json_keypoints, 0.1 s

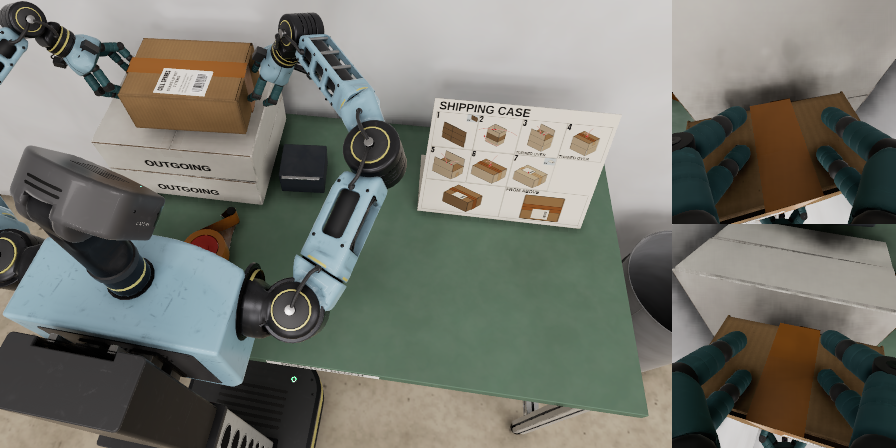R 605 -22 314, 17 54 -83, -96 -9 -26, 57, tips 19 -37 131, 19 37 131, -19 37 131, -19 -37 131. L 576 298 313, 26 -50 -83, 96 9 25, 58, tips 19 37 131, 19 -37 131, -19 -38 131, -19 37 131. Base. Camera -155 -358 1062, 49 11 -86, 18 -98 -2
{"right": {"points": [584.8, -86.9, 413.5, 642.5, -18.7, 324.5, 568.1, -25.9, 304.5], "thumb": [18.6, -36.8, 130.9], "index": [18.6, 36.8, 131.2], "middle": [-18.6, 37.3, 131.0], "ring": [-18.6, -36.9, 131.3]}, "left": {"points": [544.9, 358.0, 412.6, 613.6, 301.5, 323.1, 538.5, 294.2, 303.9], "thumb": [18.6, 37.0, 131.3], "index": [18.6, -37.1, 131.0], "middle": [-18.6, -37.5, 131.4], "ring": [-18.6, 36.7, 130.9]}, "base": [0.0, 0.0, 0.000]}

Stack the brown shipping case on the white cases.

{"right": {"points": [582.7, -78.8, 414.8, 640.6, -9.8, 326.4, 565.6, -16.4, 306.5], "thumb": [18.6, -37.2, 130.6], "index": [18.6, 37.1, 131.2], "middle": [-18.6, 33.8, 131.4], "ring": [-18.6, -37.2, 132.0]}, "left": {"points": [544.4, 350.9, 413.7, 613.5, 292.8, 325.5, 538.0, 286.1, 305.5], "thumb": [18.6, 37.7, 131.3], "index": [18.6, -37.4, 131.1], "middle": [-18.6, -34.1, 131.3], "ring": [-18.6, 32.3, 131.0]}, "base": [5.2, 8.8, -0.002]}
